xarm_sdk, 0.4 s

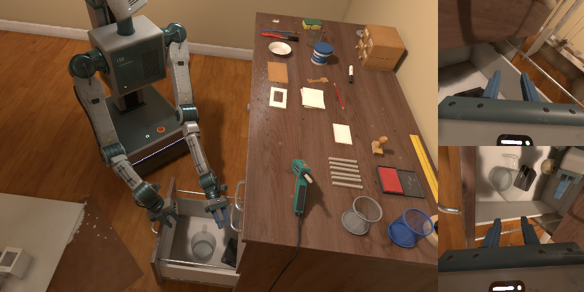R 784 -247 405, 45 30 -84, 37 80 48, 34. L 897 -64 341, 92 -26 -29, -14 -92 37, 34. Camera 1277 -505 1583, -46 44 -77, 62 78 7
right.set_servo_cartesian([784.3, -247.0, 404.8, 150.3, 14.6, 147.0])
right.set_gripper_position(265)
left.set_servo_cartesian([896.8, -64.2, 341.0, 128.7, -61.8, 39.1])
left.set_gripper_position(266)

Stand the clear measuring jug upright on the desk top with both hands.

right.set_servo_cartesian([840.4, -216.4, 338.6, 162.7, 12.9, 159.1])
left.set_servo_cartesian([880.2, -75.5, 313.3, 152.4, -48.2, 22.1])
